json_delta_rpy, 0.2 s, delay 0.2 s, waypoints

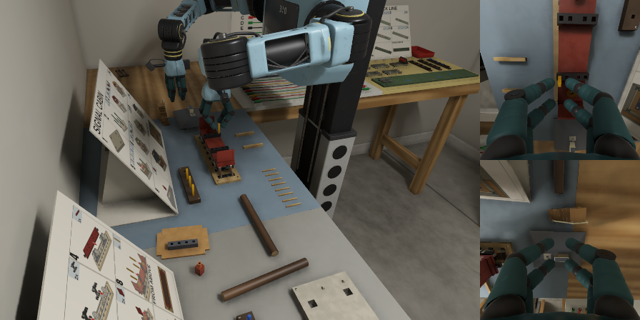R 371 -238 100, -1 0 -100, 3 -100 0, 15, tips 19 -16 131, 19 16 131, -19 15 131, -19 -16 131. L 283 -34 88, 0 5 -100, 100 0 0, 14, tips 19 15 131, 19 -15 131, -19 -15 131, -19 14 131. Base. Camera 545 839 588, -30 -76 -58, -94 34 4

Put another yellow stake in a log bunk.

{"right": {"position": {"x": 0.1, "y": 0.7, "z": 0.9}, "rotation": {"roll": -0.8, "pitch": -0.3, "yaw": 0.0}, "thumb": {"thumb_x": 0.0, "thumb_y": -0.9, "thumb_z": 0.0}, "index": {"index_x": 0.0, "index_y": -0.1, "index_z": 0.0}, "middle": {"middle_x": 0.0, "middle_y": 0.7, "middle_z": 0.1}, "ring": {"ring_x": 0.0, "ring_y": 0.1, "ring_z": 0.0}}, "left": {"position": {"x": 5.5, "y": 5.8, "z": 21.4}, "rotation": {"roll": -0.7, "pitch": 0.0, "yaw": -0.3}, "grip": 0.14, "thumb": {"thumb_x": 0.0, "thumb_y": 0.4, "thumb_z": 0.1}, "index": {"index_x": 0.0, "index_y": -1.0, "index_z": 0.0}, "middle": {"middle_x": 0.0, "middle_y": -1.1, "middle_z": 0.0}, "ring": {"ring_x": 0.0, "ring_y": 2.2, "ring_z": 0.0}}, "base": {"forward": 0.3, "left": 0.0, "turn_left": 0.0}}
